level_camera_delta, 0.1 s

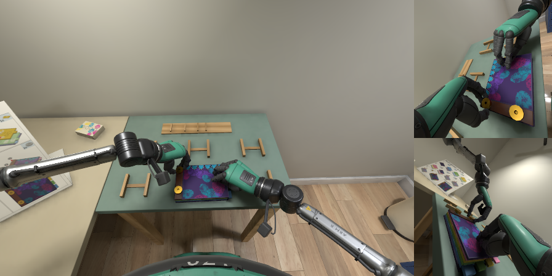R 32 529 264, -55 75 35, -65 -66 38, 0, tips 14 50 121, 23 53 126, 3 53 127, -13 47 122, -27 49 109. L -95 520 299, 0 100 0, -71 0 -70, 18, tips 11 -29 123, 24 -63 125, 7 -60 125, -10 -43 56, -22 -42 51. Base. Head 0 48. Camera 565, 0 77 64, 100 0 0

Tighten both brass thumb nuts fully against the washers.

R501511500498500499500t502499501i498492497m501493498r500500500l500500500 L501501500499462500506t501505500i500495500m500494500r500501502l501500500 B500500500 E499500
